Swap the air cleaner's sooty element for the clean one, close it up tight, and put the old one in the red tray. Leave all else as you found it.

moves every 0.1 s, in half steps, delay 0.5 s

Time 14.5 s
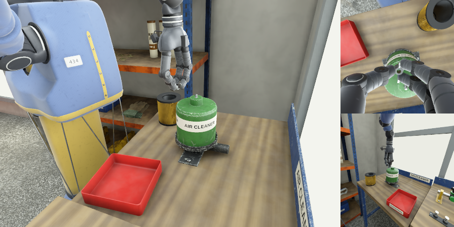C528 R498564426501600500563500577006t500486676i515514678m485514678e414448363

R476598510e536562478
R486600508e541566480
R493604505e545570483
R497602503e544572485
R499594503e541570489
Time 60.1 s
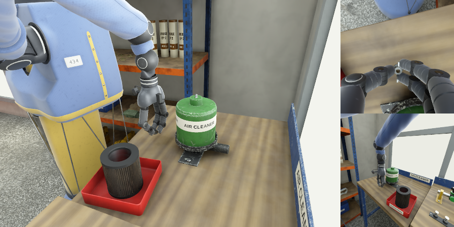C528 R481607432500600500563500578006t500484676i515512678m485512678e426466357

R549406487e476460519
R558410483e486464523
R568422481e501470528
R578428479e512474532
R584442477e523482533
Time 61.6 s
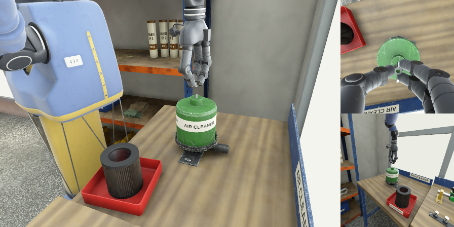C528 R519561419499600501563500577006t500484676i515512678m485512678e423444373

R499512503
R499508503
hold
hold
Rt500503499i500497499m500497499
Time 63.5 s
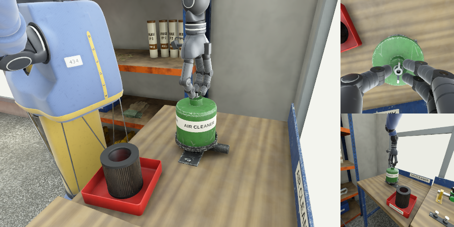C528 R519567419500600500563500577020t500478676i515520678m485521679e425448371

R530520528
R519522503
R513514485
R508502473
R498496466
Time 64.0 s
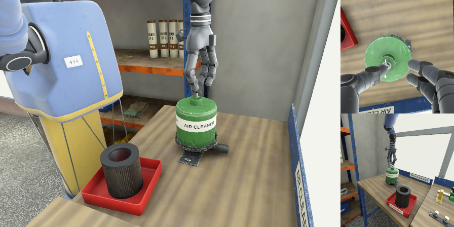C528 R526562428500600500563500578039t500469676i515530678m485530678e433446380

R483496466t500498501e479496481
R466498471
R454498485t500496501
R450500505t500496501
R459498527t500496501
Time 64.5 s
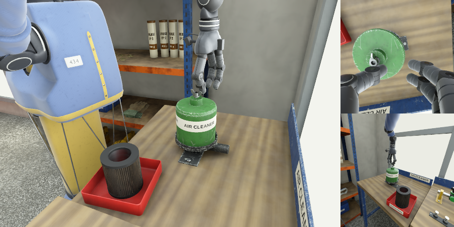C528 R530566425500600500563500577038t500470676i515530678m485530678e434449379

R474498546
R496498552e517498519
R517500549t500501500
R533498536t500503499
R545498518t500504499
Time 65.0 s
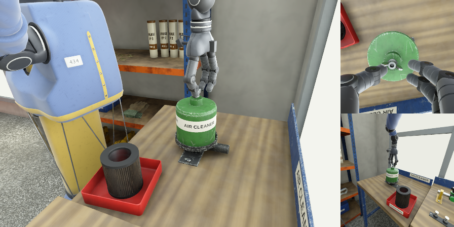C528 R521566421500600500563500578040t500468677i515530678m485530678e427447373

R546498495t500505499
R540498476t500505499
R523498462
R503498453e487500486
R482498458
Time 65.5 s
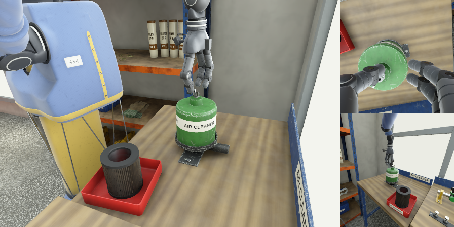C528 R523566431500600500563500577044t500464677i515530678m485530678e433447379

R462498469t500497500
R453498488t500496501
R452498510t500495501
R461498530t500495501
R474498546e503496507
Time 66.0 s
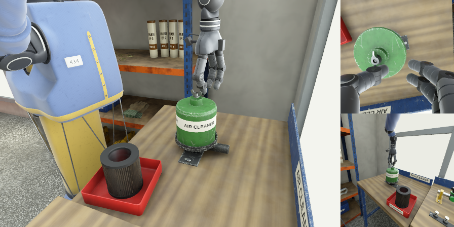C528 R530566423500600500563500577036t500472676i515531678m485530678e433448378

R496498552e517496519
R519498548
R537500534t500502500
R547500517t500503500
R545498493t500504499
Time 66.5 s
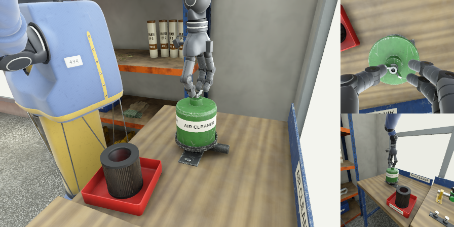C528 R519566423501600500563500578042t500466677i515531678m485530678e427447374

R539498474t500505499
R522498460t500504499e500504496
R500498454t500502500
R479496457
R460498469t500497501
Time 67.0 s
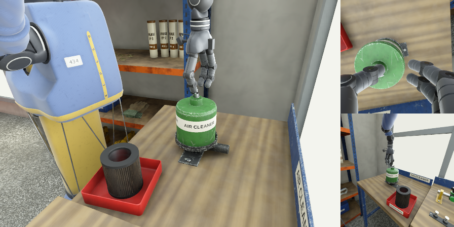C528 R526567431500600500563500577043t500465677i515531678m485530678e435448380

R452498490t500496501
R451498513t500495501
R463498531t500495501e489494496
R480498548e504494509
R499498553
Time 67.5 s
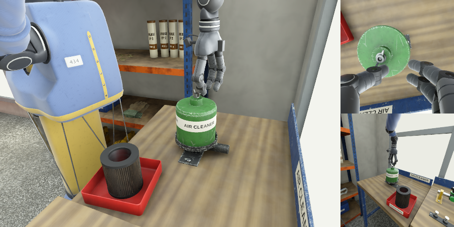C528 R528566421500600500563500577035t500473676i515531678m485530678e430448376

R519500548
R536500532
R548500514t500503499
R547498493t500504499
R538498472t500505499e512506508
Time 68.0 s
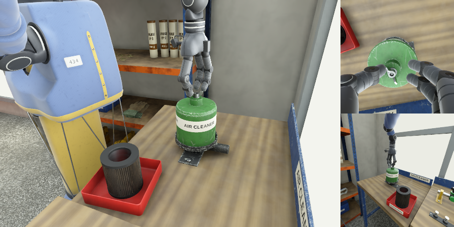C528 R519566426500600500563500578043t500465677i515531678m485530678e428446376

R519498459
R497498453
R477498458
R460498469t500497501
R453498492t500496501
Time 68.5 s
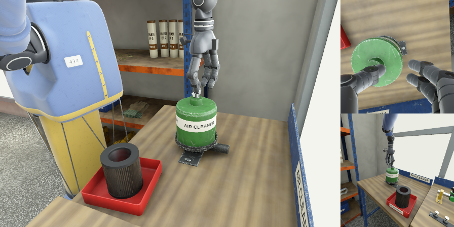C528 R529567430500600500563500577041t500467676i515531678m485530678e435448381

R452498515t500495501
R463498536e490494498
R480498548t500497501
R501498552
R523498547t500501500
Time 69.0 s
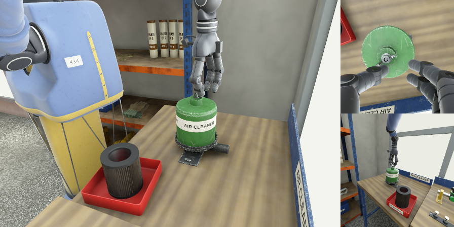C528 R525567420500600500563500577037t500471676i515531678m485530678e428448374

R540498531
R546500510t500503499
R544500490t500504499e524506516
R534498474t500505499
R518496466
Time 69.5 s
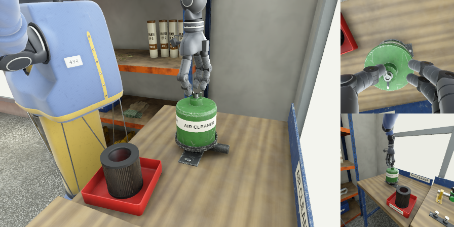C528 R520567429500600500563500578044t500464678i515531678m485530678e430447377

R502498464
R490498467t500499500
R482498475t500497500
R479498483t500494501
R478500490t500491502
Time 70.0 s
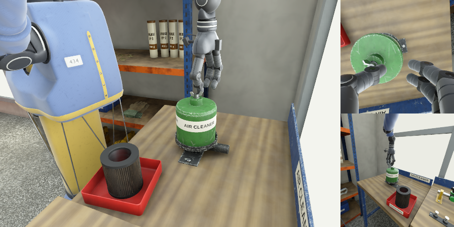C528 R530567428500600500563500577038t500470676i515531678m485530678e435448380

R481500495t500489503
R486500497t500486504
Rt500484504
Rt500482504
Rt500480504
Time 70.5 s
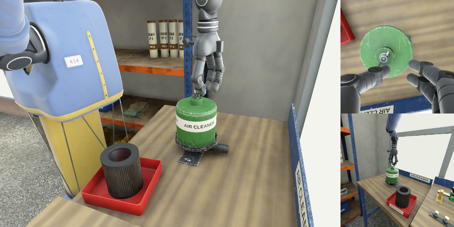C528 R528567421500600500563499578031t500477674i515531678m485530678e431448376

R496500502t500478504
R507498506t500477505
R511488506t500477504e512496517
R504472505t500481503
R496448506t500478500i500508500m500509501
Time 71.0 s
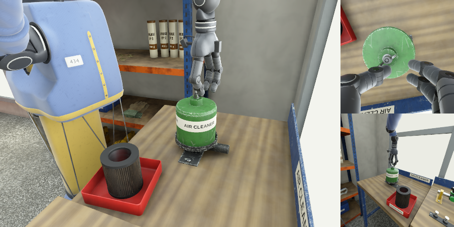C528 R527567421500600500563500578031t500477674i515531678m485530678e430448376

R489426509t500480498i500517500m500517501
R487414515t500488498i500524500m500524500e473460523
R486416517t500493499i500523500m500523500e472458525
R486428517t500498499m500516499
R489450514
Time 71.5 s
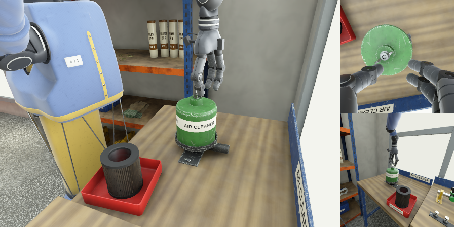C528 R528563421500600500563500578054t500454679i515531678m485530678e430445379

R494474507
Rm500501500
R499496503
hold
hold
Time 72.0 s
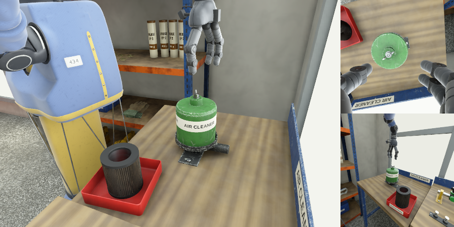C528 R525543425501600500563499578099t500438677i515559678m485559678e423435384

hold
hold
hold
hold
hold
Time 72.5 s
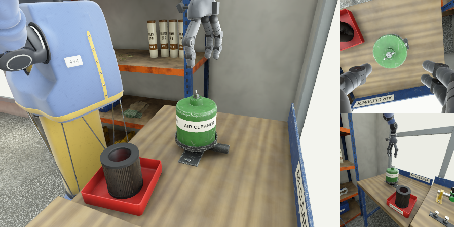C528 R525541425500600500563500577100t500438676i515560678m485561678e423435384

hold
hold
hold
hold
hold
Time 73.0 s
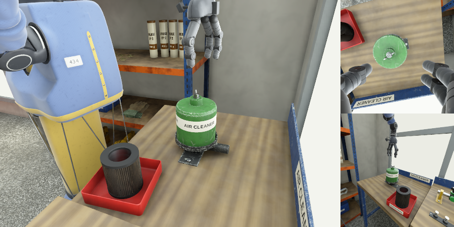C528 R524541425500600500563500577100t500438676i515560678m485561678e423435384

done
